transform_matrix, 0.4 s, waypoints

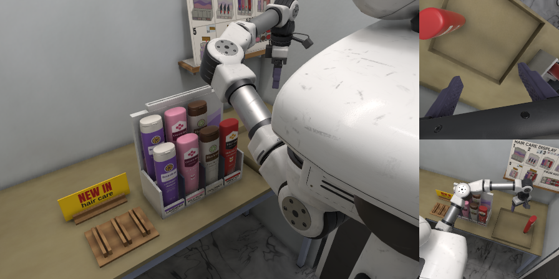R 621 -449 293, 0 0 -100, -55 83 0, 84. Base. Camera 118 397 701, 57 -59 -57, -72 -70 0
matrix: -0.832 -0.554 -0.003 0.621 -0.554 0.832 0.004 -0.449 0.000 0.004 -1.000 0.293; gripper: 0.084
base: 0.000 0.000 0.000

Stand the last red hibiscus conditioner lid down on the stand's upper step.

matrix: -0.630 -0.776 0.003 0.595 -0.776 0.630 -0.004 -0.571 0.001 -0.005 -1.000 0.253
